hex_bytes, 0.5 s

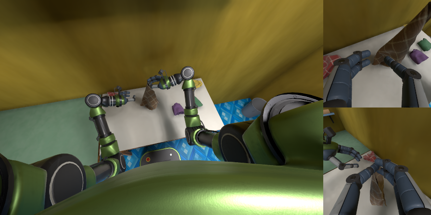R -75 541 458, -84 40 37, 41 0 91, 0, tips 0 -3 146, 12 3 147, -12 4 148. L -210 623 409, 36 63 69, 91 -8 -40, 30, tips 0 24 145, 12 -23 147, -12 -23 146. Base. Head -11 63. Camera 853, 0 89 45, 100 0 0

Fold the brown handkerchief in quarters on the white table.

93395466F7177F986CFFF80080080080080080080080080067B80F939739894980C1C800800800800800800800800800800800800800800
